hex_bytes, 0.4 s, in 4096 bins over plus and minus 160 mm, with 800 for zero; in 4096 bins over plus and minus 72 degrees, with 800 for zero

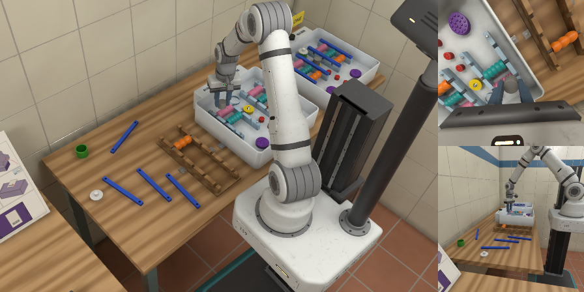R 87 1122 1204, 0 100 -1, -97 0 -25, 30. Base. Camera 1255, 5 75 66, 100 -7 0

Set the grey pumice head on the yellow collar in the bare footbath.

6DD3A08757F57FE76CFFF800800800
